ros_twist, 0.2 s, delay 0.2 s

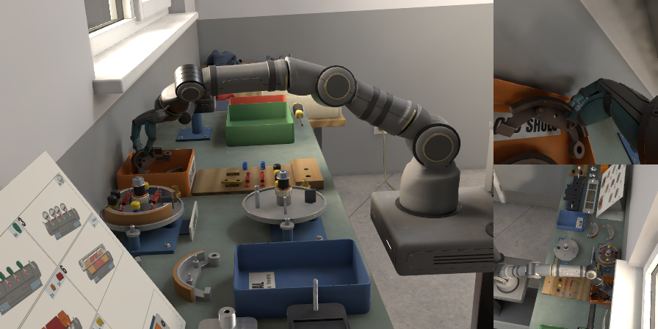R 724 -28 75, 20 -3 -98, 81 -56 18, 4, tips 13 30 105, 19 48 105, 6 47 105. Base. Camera 452 1192 463, 2 -94 -34, -100 -1 -5

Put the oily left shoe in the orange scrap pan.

twist: {linear: {x: 0.001, y: -0.003, z: -0.048}, angular: {x: 0.00, y: 0.00, z: 0.00}}
gripper: {position: 0.000}
thumb: {thumb_x: 0.000, thumb_y: 0.000, thumb_z: 0.000}
index: {index_x: 0.000, index_y: 0.000, index_z: 0.000}
middle: {middle_x: 0.000, middle_y: 0.000, middle_z: 0.000}
cmd_vel: {linear: {x: 0.000, y: 0.000}, angular: {z: 0.00}}
